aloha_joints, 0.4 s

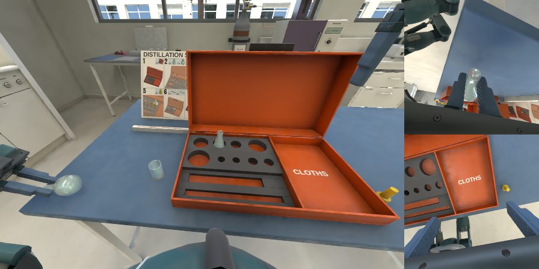R joints -15 136 42 91 -43 104 -149, 379 -296 282, 0 0 -100, 0 -100 0, 110. L joints 123 118 -108 117 -55 93 -71, 268 389 45, 17 -69 -71, 98 21 3, 19. Torso joints 258. Base. Head 5 38. Camera 115 8 349, 79 7 -61, 9 -100 0
[2.150, 2.060, -1.888, 2.037, -0.957, 1.619, -1.237, 0.18, -0.262, 2.382, 0.732, 1.595, -0.758, 1.808, -2.598, 1.00, 0.258, 0.000, 0.000, 0.000, 0.086, 0.662]

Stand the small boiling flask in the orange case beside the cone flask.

[2.144, 1.926, -1.838, 2.063, -0.999, 1.681, -1.251, 0.14, -0.262, 2.382, 0.732, 1.595, -0.758, 1.808, -2.599, 1.00, 0.258, 0.000, 0.000, 0.000, 0.084, 0.661]
